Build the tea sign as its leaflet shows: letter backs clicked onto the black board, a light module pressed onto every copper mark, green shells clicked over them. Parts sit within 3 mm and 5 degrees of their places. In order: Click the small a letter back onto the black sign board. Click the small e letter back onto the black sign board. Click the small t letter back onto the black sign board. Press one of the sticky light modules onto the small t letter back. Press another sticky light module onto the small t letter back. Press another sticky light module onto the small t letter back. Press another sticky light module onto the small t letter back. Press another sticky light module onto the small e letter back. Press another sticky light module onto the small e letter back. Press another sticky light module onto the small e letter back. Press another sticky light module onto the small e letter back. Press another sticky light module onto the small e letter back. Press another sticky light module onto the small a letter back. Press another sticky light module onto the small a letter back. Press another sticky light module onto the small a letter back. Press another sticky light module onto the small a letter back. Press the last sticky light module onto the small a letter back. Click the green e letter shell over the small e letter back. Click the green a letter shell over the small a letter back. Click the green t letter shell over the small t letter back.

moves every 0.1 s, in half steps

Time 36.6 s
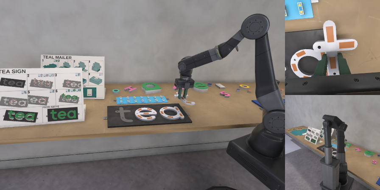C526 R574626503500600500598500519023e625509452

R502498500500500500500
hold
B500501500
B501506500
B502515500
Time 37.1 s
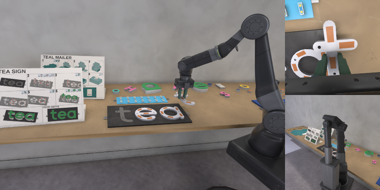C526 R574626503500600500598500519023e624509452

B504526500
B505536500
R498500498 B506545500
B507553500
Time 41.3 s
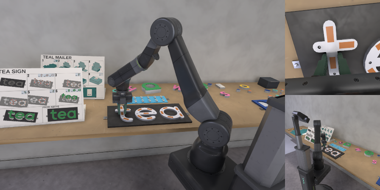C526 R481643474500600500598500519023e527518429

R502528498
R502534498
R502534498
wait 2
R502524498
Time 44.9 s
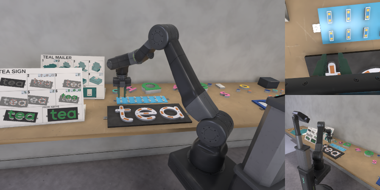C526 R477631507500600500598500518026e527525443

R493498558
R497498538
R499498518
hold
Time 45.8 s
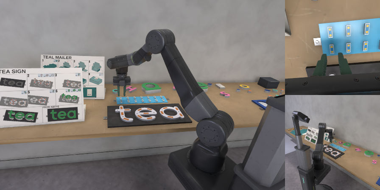C526 R476634515500600500598500519026e525531450

R501544504
R502544500
R502538500500500500474
R502524498
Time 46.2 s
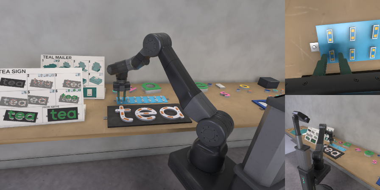C526 R475644516500600500598500519026e522535452

R502510498
R502500498
hold
hold
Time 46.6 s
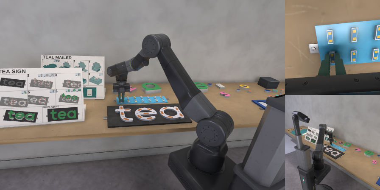C526 R475645516500600500598500519011e521536453

hold
hold
hold
R502484498
R503466496
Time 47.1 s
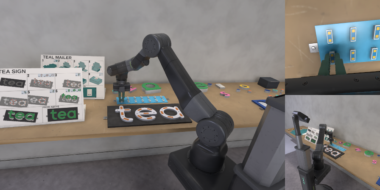C526 R476643516500600500598500519011e522536453

R503446486
R504438468
R510454437
R513480409
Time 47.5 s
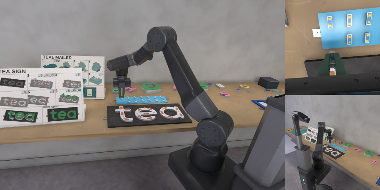C526 R477633506500600500598500519011e526527446

R512494405
R512498417
R510500439
R508500459
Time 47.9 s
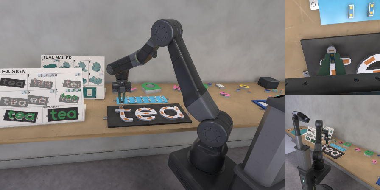C526 R478633490500600500598500519011e529520436

R504498478
hold
hold
hold
R502514500
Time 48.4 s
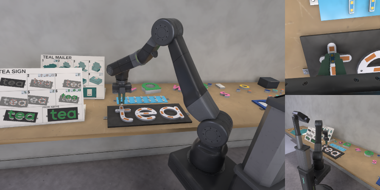C526 R479633488500600500598500519011e529519434

R502528500
R502532500
R502526498
R502520498
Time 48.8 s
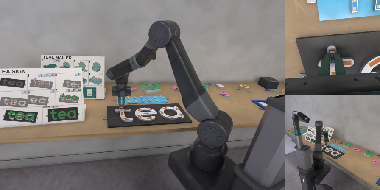C526 R479639488500600500598500519011e527521436

R502516498
R502508498
hold
hold
R502506498
R502504498500500500513
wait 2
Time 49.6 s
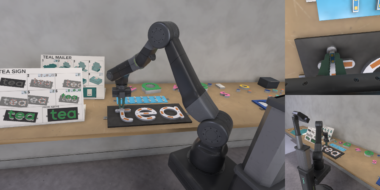C526 R478640488500600500598500519011e526522436

hold
hold
hold
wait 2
R502480498
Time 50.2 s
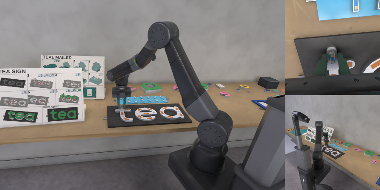C526 R479641488500600500598500519024e526522436

R501462504500500500503
R497460536
R492474574
R486492605
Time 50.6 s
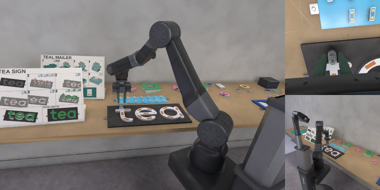C526 R478635494500600500598500519027e527523439

R484502617
R486506615
R489506604
R491504578
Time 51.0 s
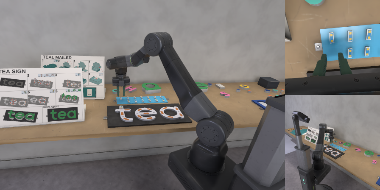C526 R474635521501600499598499519027e523536454

R495502550
R497500524
R500498508
hold
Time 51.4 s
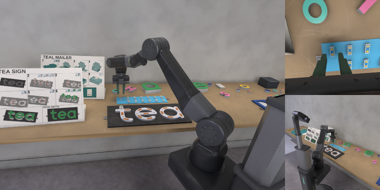C526 R473636528501600500598499519027e521541458

R502498498
R502502498
R500516498
R500532498
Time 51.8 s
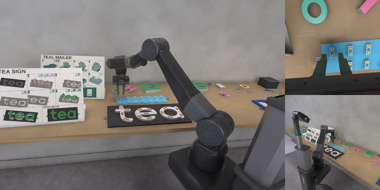C526 R473638528501600500598499519027e521541458

R502540500
R502536500500500502473
R502522498
R502508498
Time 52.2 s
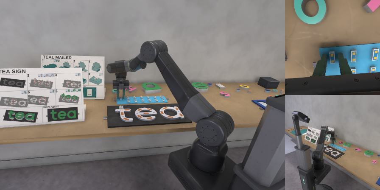C526 R473645528500600500598500519027e520544460

hold
hold
hold
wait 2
R502482498
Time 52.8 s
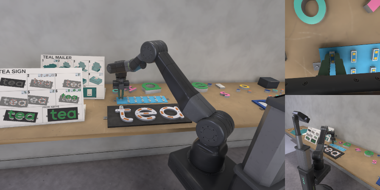C526 R473645528500600500598500519011e520544460

R503466496500498500500
R507446485502486500500
R513438466500468500500
R522452439500440500500
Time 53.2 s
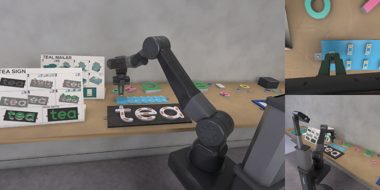C526 R474635525500600500595500530011e523537456

R530480416500416500500
R534496405500404500500
R535498403500402500500
R534498405498404498500
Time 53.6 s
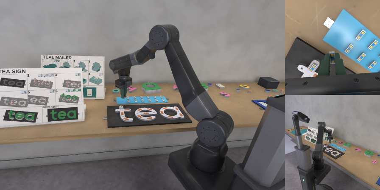C526 R480633505499600501556500583011e529524444

R532498408498406498500
R529500420500416500500
R525498433500432500500
R519498451498450500500
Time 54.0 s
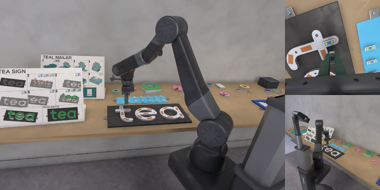C526 R486633488500600501497499600011e534516433

R513498466498466500500
R508498481500482500500
hold
hold
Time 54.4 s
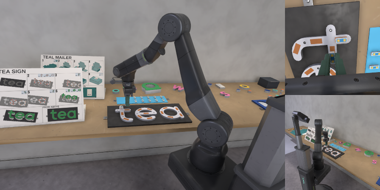C526 R488633483500600500481500598011e535514431

hold
R502514500
R502530500
R502532498
R502524498
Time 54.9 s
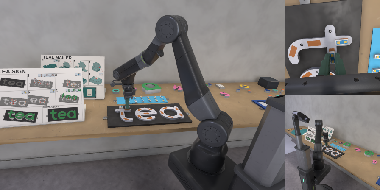C526 R488638484500600500481500598011e533516433

R502520498
R502516498
R500508500
hold
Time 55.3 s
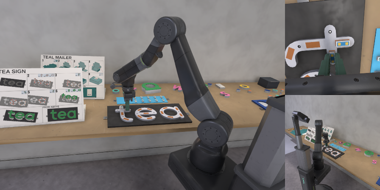C526 R488640483500600500481500598011e531517434

hold
R502506500
R502504500500500500513
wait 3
R500502500
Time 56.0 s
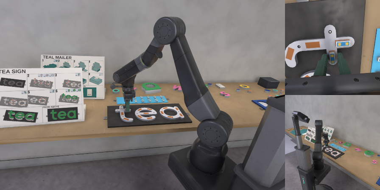C526 R488641483500600500481500598024e531517434

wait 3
R500480500
R502462502500504500503
R503460517500526500500
R503472537500550500500
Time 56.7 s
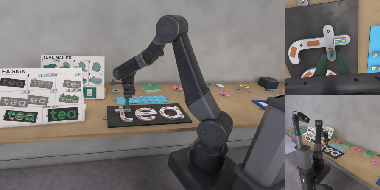C526 R488635485500600500489500599027e533516433

R500486553500570500500
R501498561500584500500
R502504565502588500500
R501504567502590500500
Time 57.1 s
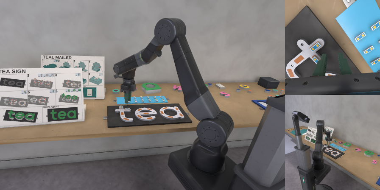C526 R488634496500600500538500592027e532519440

R502504565502590500500
R502506564500586500500
R501504559500576502500
R501502549502566500500
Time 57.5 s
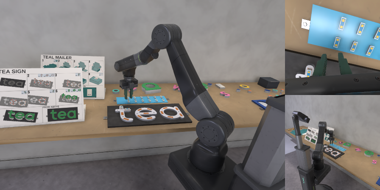C526 R487635512500600500589500545027e531525448

R502502535502550500500
R502500523500534500500
R502500511500516500500
R502498502
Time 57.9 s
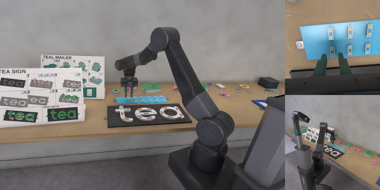C526 R487636518500600500598500519027e530528452

hold
hold
R502516500
R502534500
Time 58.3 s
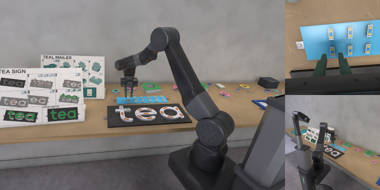C526 R487637518500600500598500519027e530529452

R502542500
R502536498500500500474
R502522498
R502510498
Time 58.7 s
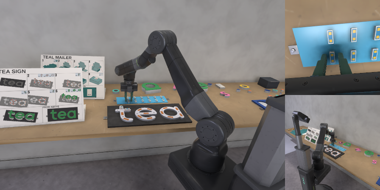C526 R487645518500600500598500519023e528532454

hold
hold
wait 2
R502484498
R503466496
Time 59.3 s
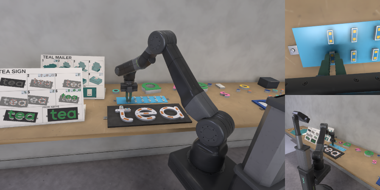C526 R487644518500600500598500519011e528532454

R500444480
R496436457
R491454421
R488482392
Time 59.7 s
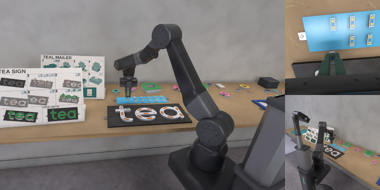C526 R487634512500600500598500519011e531523446

R486496379
R486498379
R489498388
R490498402
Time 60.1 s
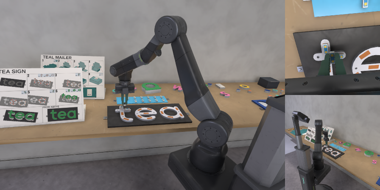C526 R483633486500600501598500519011e532516431

R494498426
R496498448
R499498475
R501498492
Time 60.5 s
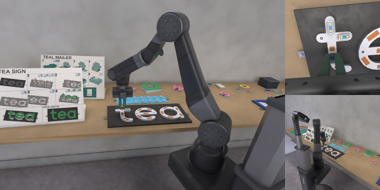C526 R481633472500600500598500519011e533513425

hold
hold
R502514500
R502528500
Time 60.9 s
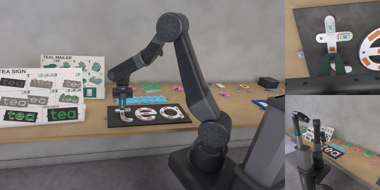C526 R481635472500600500598500519011e532514425

R502532500
R502526500
R502520500
R502516500
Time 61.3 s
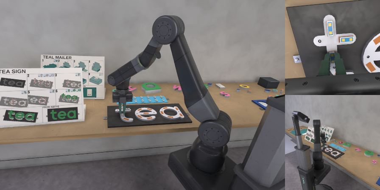C526 R481640472500600500598500519011e529516427

hold
R502508498
hold
hold
R502506498
R502504498500500500513
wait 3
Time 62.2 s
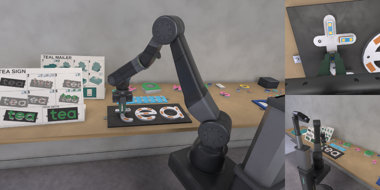C526 R481640472500600500598500519019e529516427

hold
hold
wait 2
R502478498
R503460505500500500503
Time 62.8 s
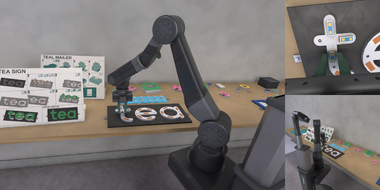C526 R481638472500600500598500519024e530516427

R504460531
R506472564
R507488591
R509498605
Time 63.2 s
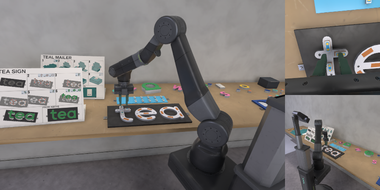C526 R482633487500600500598500519027e531517432

R509504612
R509506612
R509506612
R510504610
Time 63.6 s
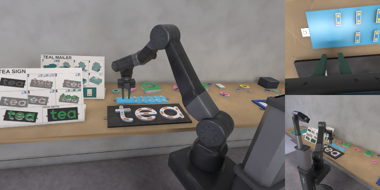C526 R484635512501600499598500519027e529525446

R508504599
R506504585
R507502562
R504500542
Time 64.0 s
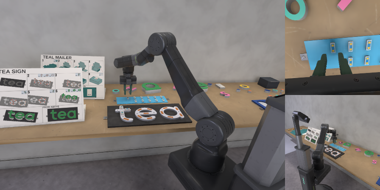C526 R485636528501600500598500519027e528534457

R502498521502502502500
hold
hold
hold
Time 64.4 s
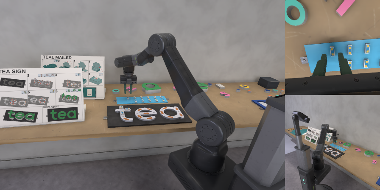C526 R485636530500600500598500518027e528536459

hold
hold
hold
R500498498
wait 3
R502516500
R502534500
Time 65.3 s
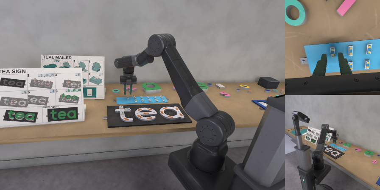C526 R485638530500600500598500518027e528536459

R502542500
R502536498500500500473
R502522498
R502508498
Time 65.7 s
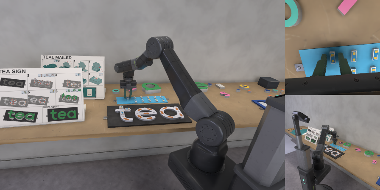C526 R485645530500600500598500518027e526540461

R502502498
hold
hold
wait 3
R500484498
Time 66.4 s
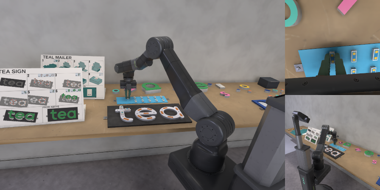C526 R485645530500600500598500518011e526540461

R501464496500498500500
R504442480500492500500
R504436458500484500500
R505454422500468500500
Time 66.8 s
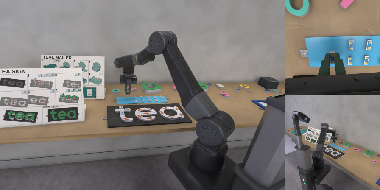C526 R485634524500600500596500527011e529533456

R506482391500456500500
R507496377500450500500
R509498378500448500500
R509498378498448500500
